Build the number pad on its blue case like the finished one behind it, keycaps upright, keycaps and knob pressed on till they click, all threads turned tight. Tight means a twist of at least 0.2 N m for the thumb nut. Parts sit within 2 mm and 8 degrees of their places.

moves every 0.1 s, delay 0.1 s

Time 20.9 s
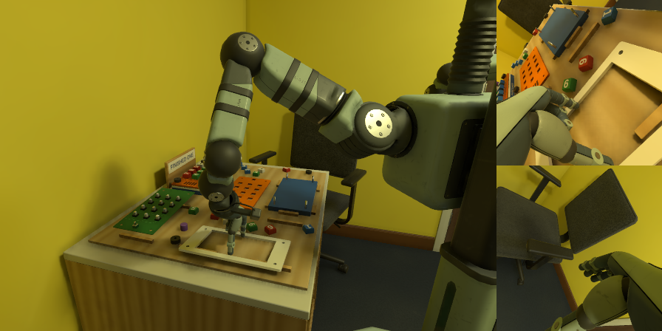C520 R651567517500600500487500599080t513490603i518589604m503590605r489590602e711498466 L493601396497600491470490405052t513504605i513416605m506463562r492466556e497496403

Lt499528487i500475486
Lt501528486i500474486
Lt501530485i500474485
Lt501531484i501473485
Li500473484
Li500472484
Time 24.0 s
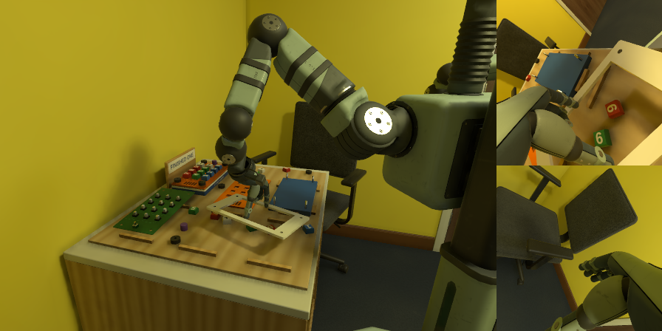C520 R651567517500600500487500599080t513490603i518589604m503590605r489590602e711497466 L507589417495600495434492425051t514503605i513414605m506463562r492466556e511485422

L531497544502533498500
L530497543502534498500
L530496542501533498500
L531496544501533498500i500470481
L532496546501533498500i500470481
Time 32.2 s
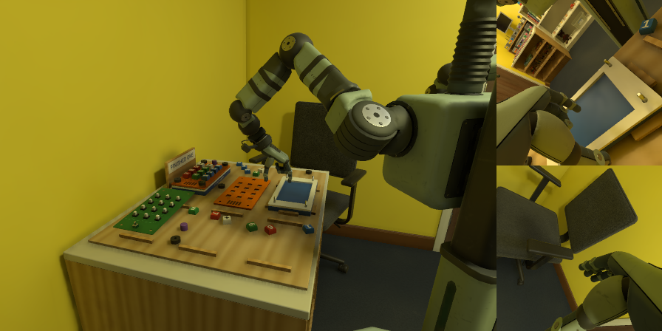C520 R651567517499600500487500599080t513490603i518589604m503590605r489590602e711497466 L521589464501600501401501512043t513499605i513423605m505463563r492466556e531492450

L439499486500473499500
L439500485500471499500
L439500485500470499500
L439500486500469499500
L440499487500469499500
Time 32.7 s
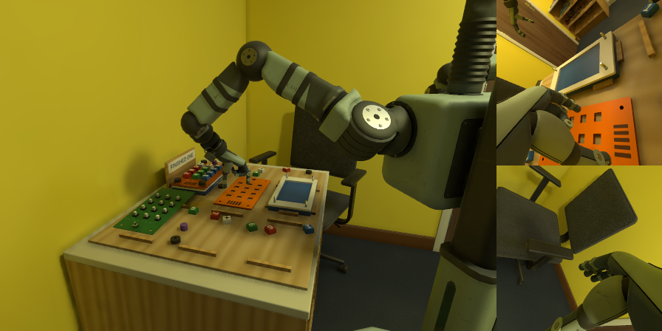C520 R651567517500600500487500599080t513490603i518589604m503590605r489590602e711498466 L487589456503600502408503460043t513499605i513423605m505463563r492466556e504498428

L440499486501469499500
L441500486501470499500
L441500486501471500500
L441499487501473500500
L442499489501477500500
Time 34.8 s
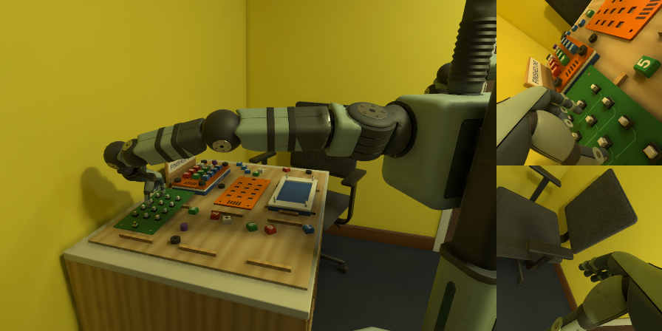C520 R651567517500600500487500599080t513490603i518589604m503590605r489590602e711498466 L430597444502600505470506405037t513495605i513427605m505463562r491466555e487533397

L501506500m500500501
Lt500502500
L502498499
hold
Lr500500499
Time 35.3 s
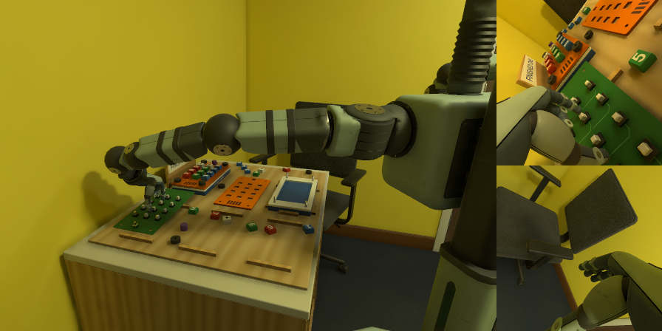C520 R651567517500600500487500599080t513490603i518589604m503590605r489590602e711498466 L430600444502600504470505405038t513496605i513426605m505463563r492466556e487536399

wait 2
Lt500497500i500503500
Lt500496500i500504500
Lt500496500i500504500
Lt500496500i500505500
Li500505500
Lt500497500i500505500
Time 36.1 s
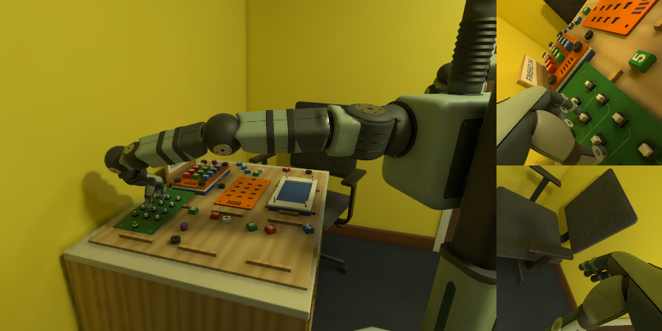C520 R651567517500600500487500599080t513490603i518589604m503590605r489590602e711498466 L430600444503600504470505405032t513492605i513430605m505463563r492466555e487536399

Lt500496500i500505500
Lt500496500i500505500
Lt500499500i500502500
Lt500494499i501506499m500500499r500500499
Lt500489499i501511498m500500497r500500497
Lt500487498i501512498
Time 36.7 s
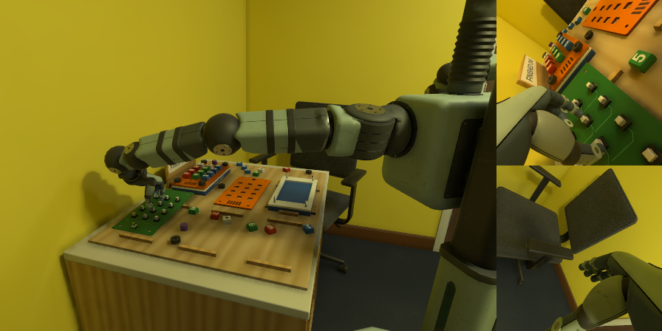C520 R651567517500600500487500599080t513490603i518589604m503590605r489590602e711498466 L430600444503600504470505405027t513489604i513435605m505463562r492466555e487536399

L502492499t501486498i501513498m500500497
L502480500t501486498i501513498m500500497r500500498
L503472500t501491499i501509499r500500498
L504470500500498500500t500494499i500506499m500500497r500500498
L505472500500496500500t499506502i499495502m500500505r500500504
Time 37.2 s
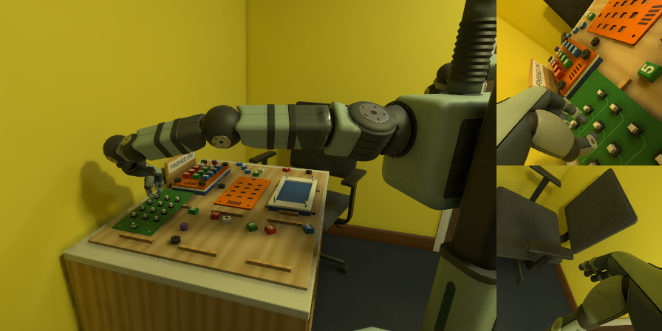C520 R651567517500600500487500599080t513490603i518589604m503590605r489590602e711498466 L430591444502600504470505405007t514476603i514448604m505463557r492466551e487531397

L504482499t499503502i499497502r500500505
L503493498t499500501i499500501e501491497
Lt500495500i500504500e500495498
Lt500494500i501505500
L502499499t500495500i501504500
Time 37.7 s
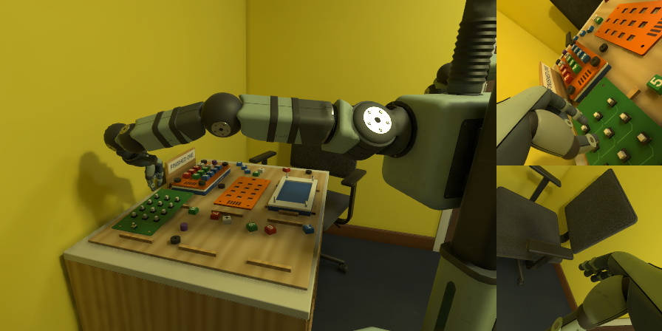C520 R651567517500600500487500599080t513490603i518589604m503590605r489590602e711498466 L431585444502600504473505404007t513475604i513448605m505464562r492466555e487524395

Lt500496500i501505500
Lt500496500i500505500
Lt500496500i500505500
L501498499t500499500i500503500
L501495499t500505500i499493500
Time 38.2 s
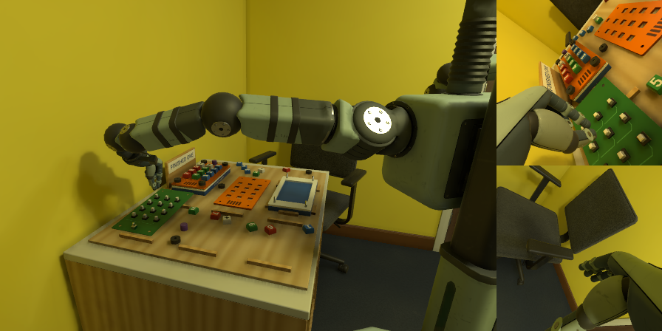C520 R651567517500600500487500599080t513490603i518589604m503590605r489590602e711498466 L431585444502600504473505404000t513469604i514455606m505463562r492466555e487524395

L502491499t500509500i499488500
L501492499t500511500i499486500
L500498498t500512500i500487500
L500503498t500512500i500488500
L499504498500501500500t500512500i500488500
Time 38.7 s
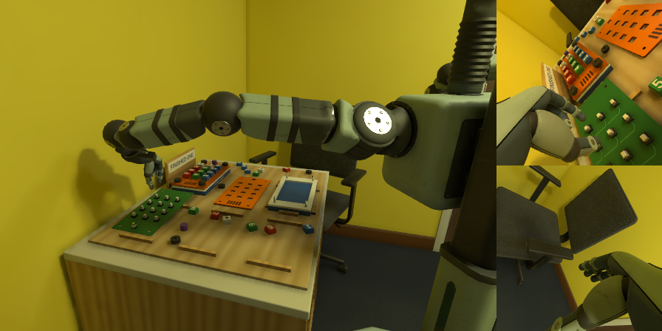C520 R651567517500600500487500599080t513490603i518589604m503590605r489590602e711498466 L431583444502600504473505404018t513482604i513439606m505463562r492466555e487524395

L499504498t500512500i500489500
L499504498501501500500i500492500
L500503498t500505500
L499504497500501501500
L499504498
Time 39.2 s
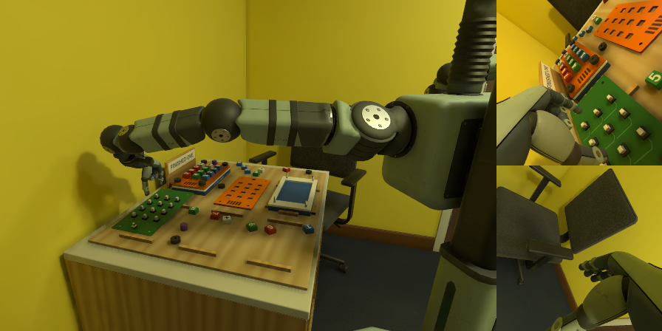C520 R651567517500600500487500599080t513490603i518589604m503590605r489590602e711498466 L430586443502600505471506404038t513495605i513426606m505463562r492466555e487527396

L500503498
L500503498501501500500
L499503497
L500502497
hold
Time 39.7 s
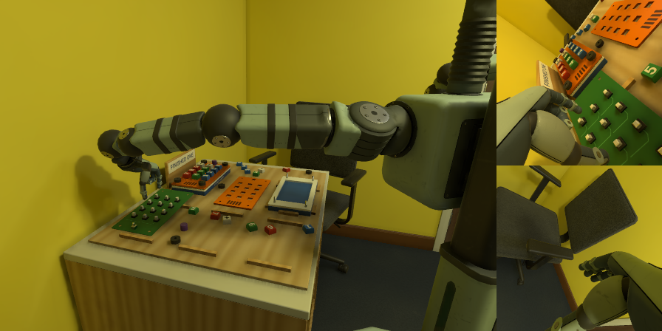C520 R651567517500600500487500599080t513490603i518589604m503590605r489590602e711498466 L428589442502600506470506405039t513496605i513426606m505463562r492466555e487531397

hold
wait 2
L502499500
L503498501
hold
hold
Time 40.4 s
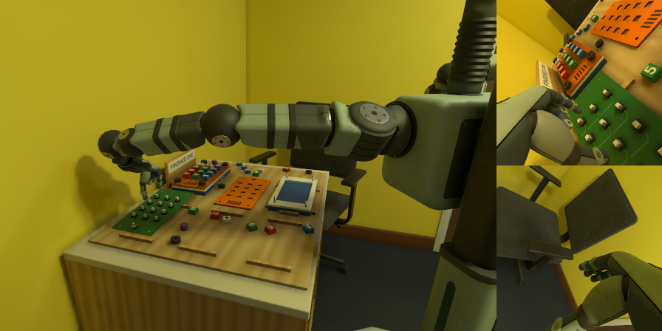C520 R651567517500600500487500599080t513490603i518589604m503590605r489590602e711498466 L429589443502600506470506405039t513496605i513426606m505463562r492466555e487530397

hold
L503507498
L505516498
L504518498
L503517498499501501500
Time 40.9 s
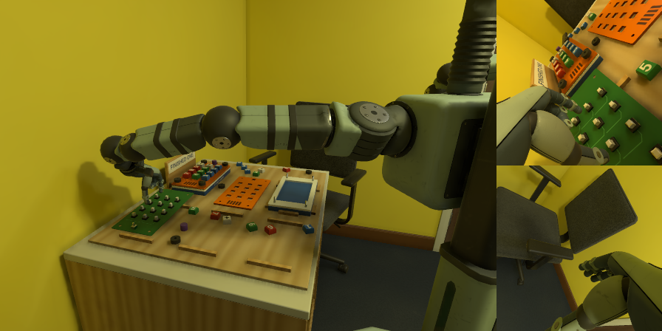C520 R651567517500600500487500599080t513490603i518589604m503590605r489590602e711498466 L430594443502600506470506405039t513496605i513426606m505463562r492466555e487531397

L502514498
L502511499
L501506499
hold
hold
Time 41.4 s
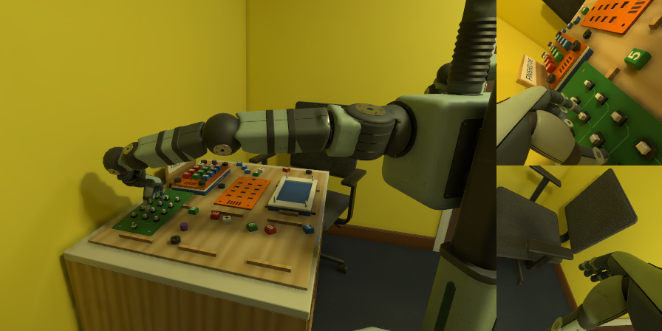C520 R651567517500600500487500599080t513490603i518589604m503590605r489590602e711498466 L430600442502600505469505405039t513496605i513426606m505463562r492466555e487535398

hold
Lt500496500i500501500
Lt500495500i500503500
Lt500495500
Lt500496500i500503500
Lt500497500i500503500
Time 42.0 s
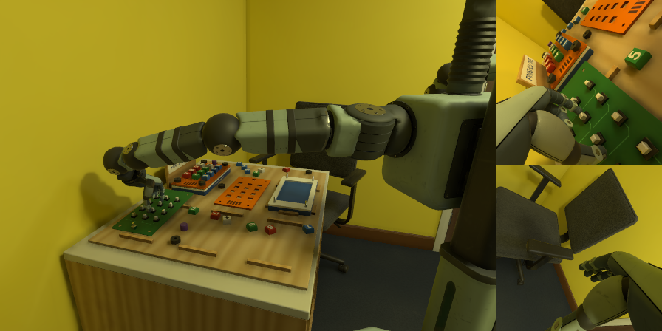C520 R651567517500600500487500599080t513490603i518589604m503590605r489590602e711498466 L430600442502600505469505405033t513491605i513428606m505463562r492466555e487535398

Lt500497500i500503500
Lt500496500i500503500
Li500504500
Lt500496500i500504500
Lt500499500i500502500
Lt500494499i500506499m500500499r500500499
Lt501488498i501511498m500500497r500500497
L502491500t501487498i501512498
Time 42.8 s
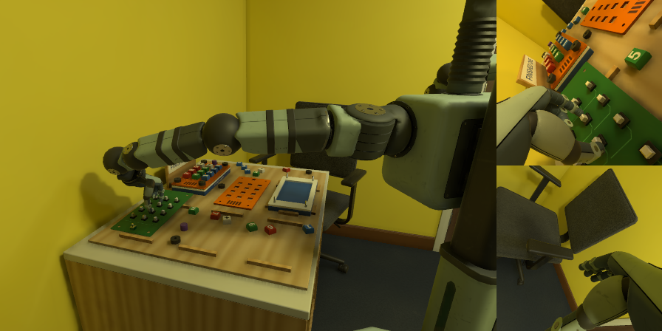C520 R651567517500600500487500599080t513490603i518589604m503590605r489590602e711498466 L430600442502600505469505405026t513487605i513433606m505463562r492466555e487535398

L503478500t501486498i501513498m500500497
L504469500m500500497r500500498e500486495
L506474501500498500500t500492499i500508499r500500498e501485495
L510483501500496500500t499506502i499495502m500500504r500500503
L509490501500495500500t499504502i499497502
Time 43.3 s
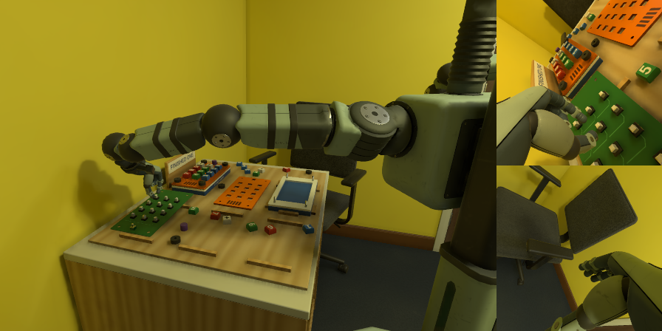C520 R651567517500600500487500599080t513490603i518589604m503590605r489590602e711498466 L430590443501600504470505405005t514472603i514447603m505463557r492466551e487529396

L506495499t499501501i499500501
Lt500496500i500504500
Lt500495500i500505500
L501499499t500496500i501504500
Lt500496500i501505500
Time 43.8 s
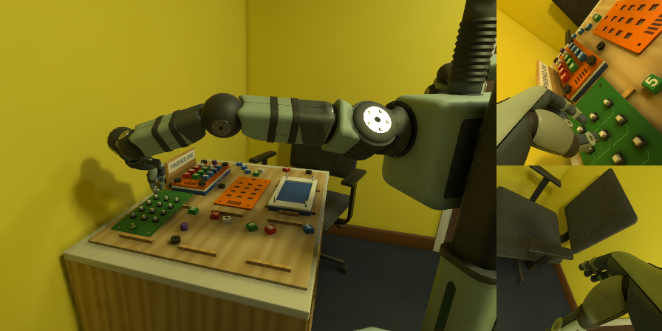C520 R651567517500600500487500599080t513490603i518589604m503590605r489590602e711498466 L432588443501600504475505403005t513473604i513447605m505463562r492466555e487525395

Lt500496500i501505500
Lt500496500i500505500
Lt500496500i500505500
L502498499t499503500i499498500
L502494499t499508500i499493500
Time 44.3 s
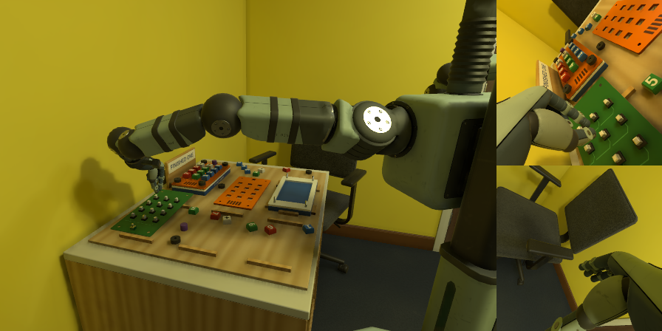C520 R651567517500600500487500599080t513490603i518589604m503590605r489590602e711498466 L432588443501600504475505403000t513467604i514454606m505463562r492466555e487525395

L502490499t500511500i499489500
L500493499t500512500i499488500
L499498499t500512500i500488500
L498502498500501500500t500512500i500488500
L498502498t500512500i500489500
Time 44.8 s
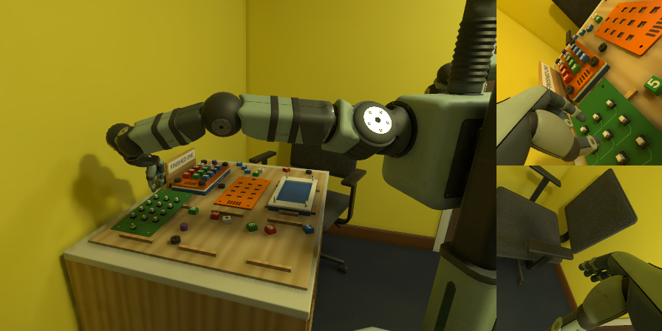C520 R651567517500600500487500599080t513490603i518589604m503590605r489590602e711498466 L432585443501600504475504403016t512481604i513440606m505463562r492466555e487524395

L498503497500501500500t500512500i500489500
L498502498501501500500t500508500
L497502498501502500500
L497502497
L498502497500501500500
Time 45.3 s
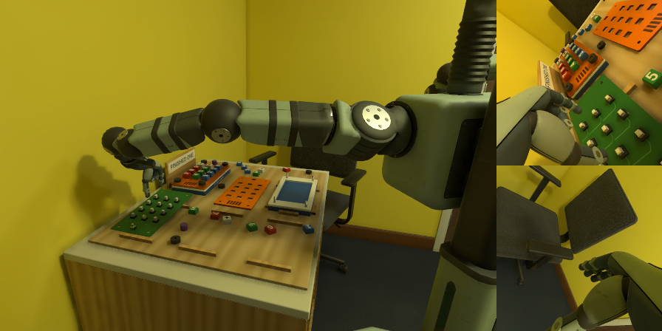C520 R651567517500600500487500599080t513490603i518589604m503590605r489590602e711498466 L430587443502600505472506404038t512495605i513426606m505463562r492466555e487528395

L498501498500501500500
L498501498
L499502498500501500500
hold
L501499499
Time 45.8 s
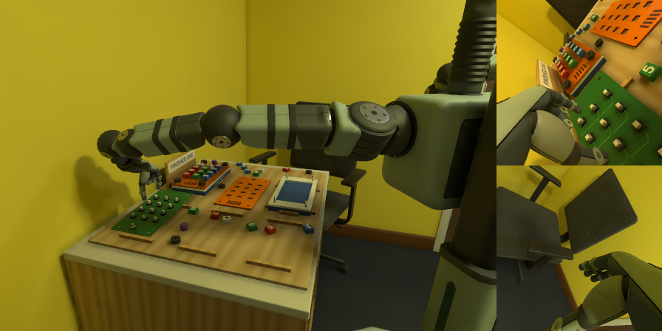C520 R651567517500600500487500599080t513490603i518589604m503590605r489590602e711498466 L428589442502600505470506405039t512496605i513426606m505463562r492466555e487531397

hold
hold
L504507500
L506515500
L505518498
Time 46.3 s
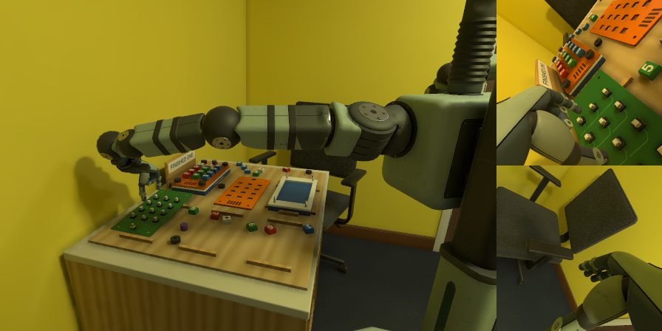C520 R651567517500600500487500599080t513490603i518589604m503590605r489590602e711498466 L428591442502600505470506405039t512496605i513426606m505463562r492466555e487532397

L504517498500500501500
L502514499
L502511499
L502506499500501500500
hold
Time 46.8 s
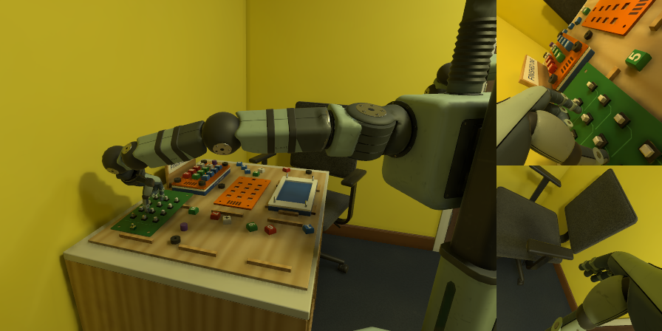C520 R651567517500600500487500599080t513490603i518589604m503590605r489590602e711498466 L430600442502600505470505405039t512496605i513426606m505463562r492466555e487535397

hold
hold
Lt500496500i500502500
Lt500495500i500504500
Lt500495500
Lt500496500i500504500
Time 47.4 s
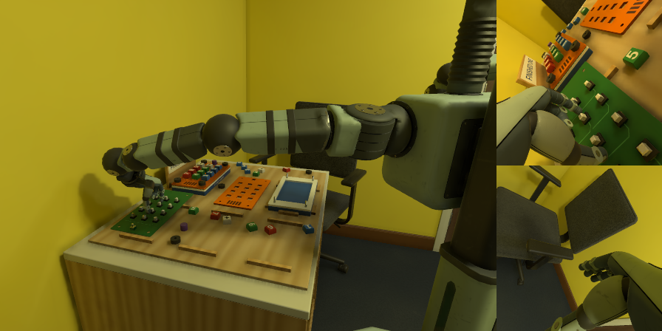C520 R651567517500600500487500599080t513490603i518589604m503590605r489590602e711498466 L430600442502600505469505405034t512493605i513428606m505463562r492466555e487536398

Lt500497500i500504500
Lt500497500i500504500
Lt500496500i500504500
Lt500496500i500505500
Lt500499500i500501500
Lt500495499i500506499m500500499r500500499
Lt501489498i501510498m500500497r500500497
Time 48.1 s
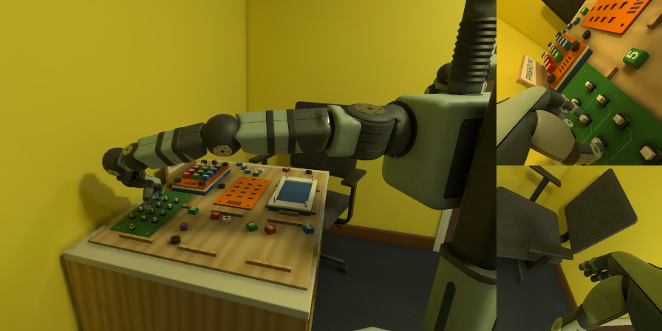C520 R651567517500600500487500599080t513490603i518589604m503590605r489590602e711498466 L430600442502600505469505405027t512488605i513434606m505463562r492466555e487536398

Lt501487498i501513498
L502493500m500500497
L503484500t501486498i501513498m500500497r500500498
L504477500r500500498
L505476500t501488498i501512498m500500497r500500498
L508483502499497501500t500492499i501507499r500500498
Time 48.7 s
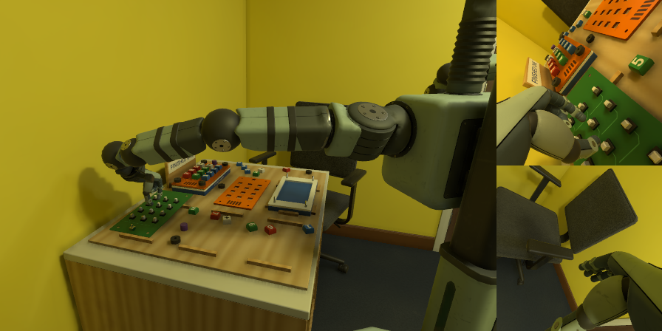C520 R651567517500600500487500599080t513490603i518589604m503590605r489590602e711498466 L430595442502600505469505405010t513477603i513445604m505463557r492466551e487532396

L511490502499495500500t499506502i499495502m500500506r500500505
L509494500500496500500t499505502i499496502
L505498498501498500500t499501502i499499502
L502499498
Lt500495500i500505500
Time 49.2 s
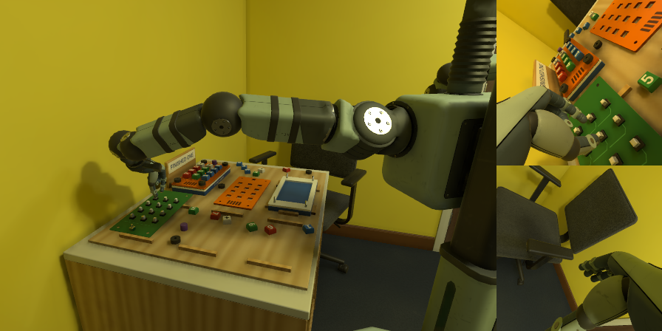C520 R651567517500600500487500599080t513490603i518589604m503590605r489590602e711498466 L433590443501600505474505403010t513477604i513445605m505463562r492466555e487524394

Lt500494500i500506500
Lt500494500i501506500
Li501506500
Lt500497500i501505500
L502496499t500504500i499495500
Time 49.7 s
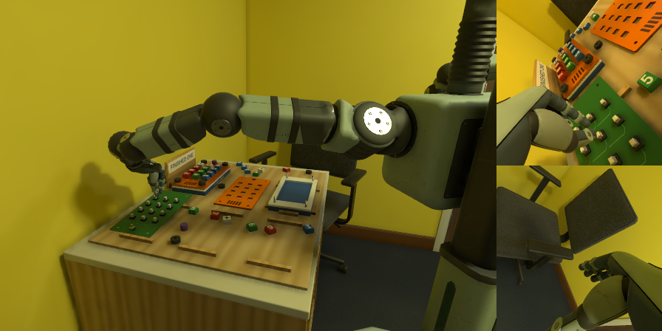C520 R651567517500600500487500599080t513490603i518589604m503590605r489590602e711498466 L433590443501600505474505403000t513469605i514453606m505463562r492466555e487524394

L502491499t500509500i499490499
L501491499t500512500i499488499
L499495499t500512500i499487499
L498499498500501500500t500512500i500487500
L497501497t500512500i500488500
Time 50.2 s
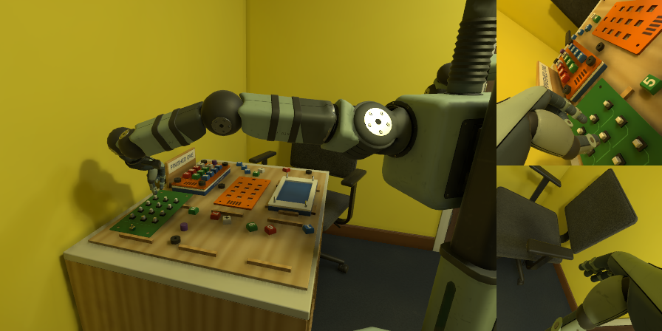C520 R651567517500600500487500599080t513490603i518589604m503590605r489590602e711498466 L433587443501600505474505404013t513479605i513443606m505463563r492466555e487524394

L497501497500501500500t500512500i500489500
L497500498500501500500t500510500i500491500
L497500498500501500500
L497500498500501500500
L497500497500501500500
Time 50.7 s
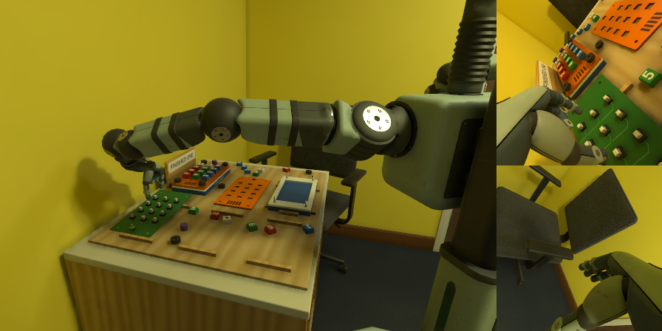C520 R651567517500600500487500599080t513490603i518589604m503590605r489590602e711498466 L430588442501600505472505404037t512495605i513427606m505463563r492466555e487527394

L497500497500501500500
L497499498500501500500
L498500498
L499500498
hold
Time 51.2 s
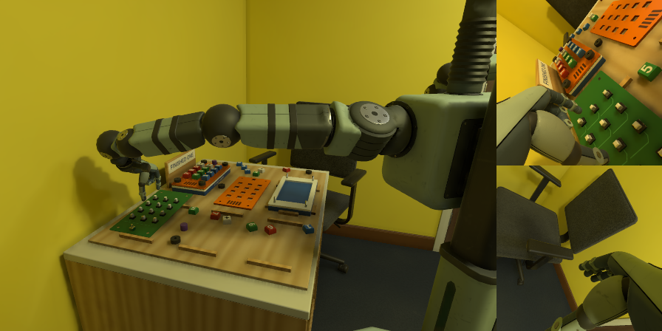C520 R651567517500600500487500599080t513490603i518589604m503590605r489590602e711498466 L428589441502600505471505405039t512496605i513426606m505463563r492466555e487531397

hold
L502499500
L504507500
L506515500500501500500
L505518499
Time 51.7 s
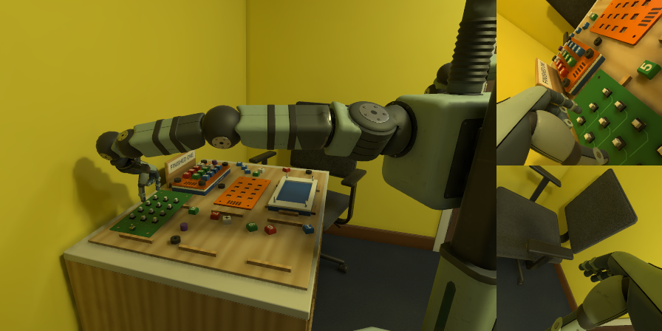C520 R651567517500600500487500599080t513490603i518589604m503590605r489590602e711498466 L428591441502600505471505405039t512496605i513426606m505463563r492466555e487531397

L504517499500501501500
L502514499
L501511499
L502506499
hold
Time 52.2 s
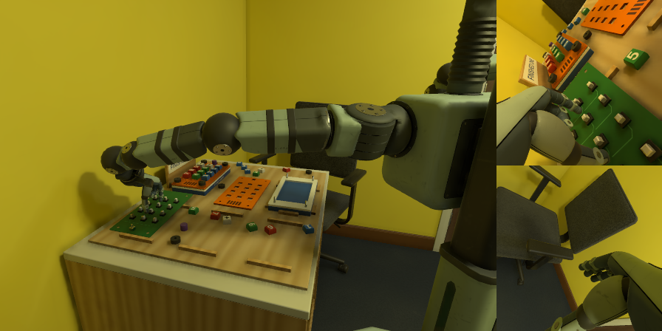C520 R651567517500600500487500599080t513490603i518589604m503590605r489590602e711498466 L429600441501600505469505405039t512496605i513426606m505463563r492466555e487536398

hold
hold
hold
L501500500i500499500
L501500501t500497500i500502500
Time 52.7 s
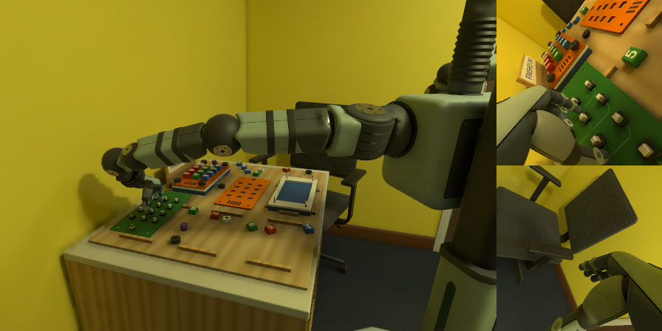C520 R651567517500600500487500599080t513490603i518589604m503590605r489590602e711498466 L429600441501600505469505405039t512496605i513426606m505463563r492466555e487536398

L502500501
Lt500497500
Lt500497500i500502500
Lt500497500i500502500
Lt500497500i500502500
Lt500497500i500502500
Lt500497500i500503500
Lt500496500
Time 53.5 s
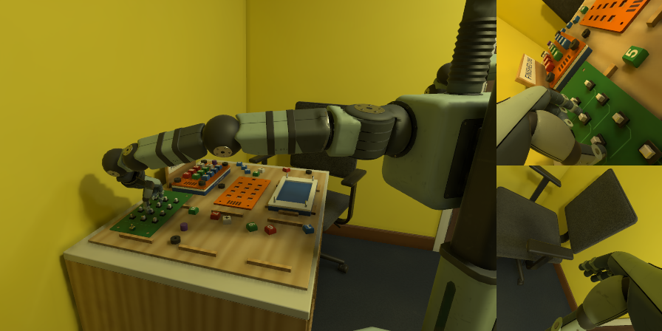C520 R651567517500600500487500599080t513490603i518589604m503590605r489590602e711498466 L429601442502600505469505405031t513490605i513430606m505463563r492466555e487536398

Lt500496500i500503500
Lt500496500i500504500
Lt500501500
Lt500497499i500503499
Lt500492499i500507499m500500498r500500498
Lt501486498i501511498m500500497
Lt501486498i501511498r500500497
Lt501486498i501513498m500500497
Lt501486498r500500498
Lm500500497r500500498
L501497499r500500498
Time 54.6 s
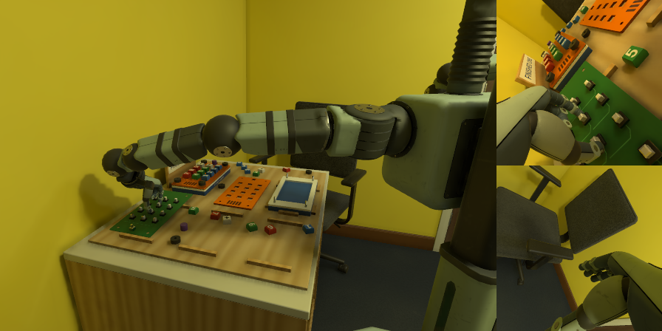C520 R651567517500600500487500599080t513490603i518589604m503590605r489590602e711498466 L429601441502600505469505405025t513486604i512434605m505463558r492466552e487536398

L502488500
L503480500m500500498r500500498
L504476500
L506478501
L509485503499497500500i502513498m500500498r500499498
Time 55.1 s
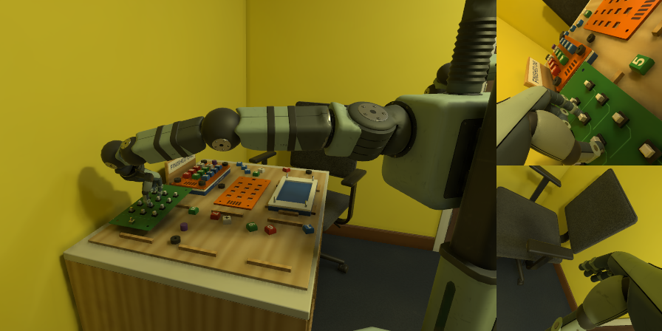C520 R651567517500600500487500599080t513490603i518589604m503590605r489590602e711498466 L430594442501600505469505405025t513486605i512434605m505463555r492466549e487531396

L512490502500495500500
L513491501500494500500
L513491499500493500500e503478499
L513491500500493500500m500499499r500499499e504478503
L513491501500494499500e505479505
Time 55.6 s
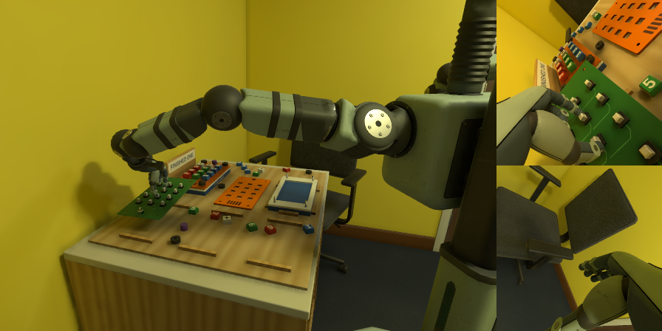C520 R651567517500600500487500599080t513490603i518589604m503590605r489590602e711498466 L434589443501600504478504403025t513486605i513434605m505463553r492465547e488520394

L512491501500494500500e505478506
L512491501500494500500e508477508
L520493503500488500500e513466517
L531497506500480500500e522455530
L538498507500475500500e529454540
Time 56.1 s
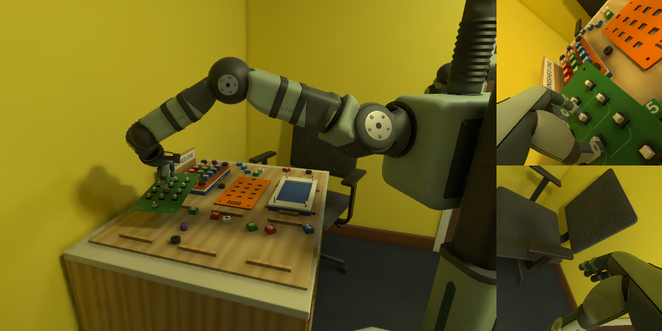C520 R651567517500600500487500599080t513490603i518589604m503590605r489590602e711498466 L442585444500600504493504400026t513486605i513434605m505462553r492464546e492505398

L541499508500470499500e534460541
L542500508500467499500e537464535
L541501508500466499500
L540500507500467499500
L539501507500467499500
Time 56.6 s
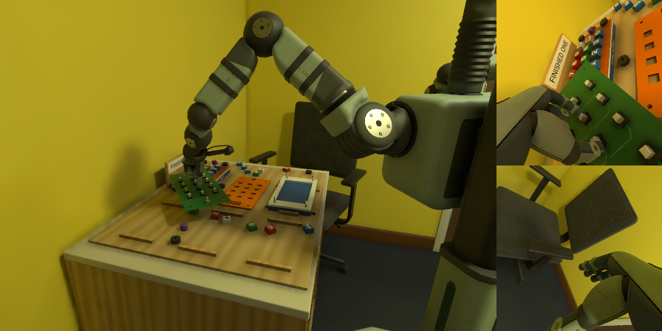C520 R651567517500600500487500599080t513490603i518589604m503590605r489590602e711497466 L463585449498600503548504412026t513486605i513434605m505462553r492464546e511483418

L538501507499467499500
L537500507499467499500
L537500508500466499500
L536501507500466499500
L535501507500466498500
